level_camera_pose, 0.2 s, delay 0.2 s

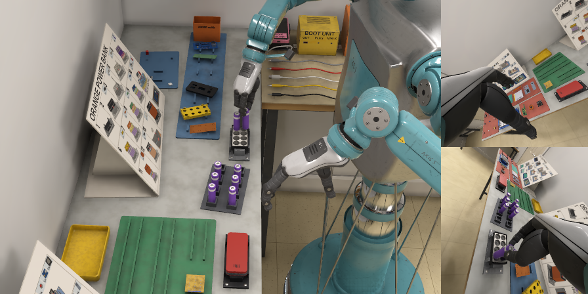R 79 1067 1329, 0 100 0, -52 0 -85, 5, tips 15 31 124, 17 59 126, 7 44 63. L 150 817 770, 0 100 0, 99 0 16, 96, tips 15 12 123, 21 -106 124, 4 -106 125. Base. Camera 1997, 1 67 74, 100 -1 0
R520767582500600500448500415005t500500500i500500500m500500500 L538704442500600500599500516096t500500500i500500500m500500500 B500500500

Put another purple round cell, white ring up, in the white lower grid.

R519771583497600500448499415000t503515495i502485495
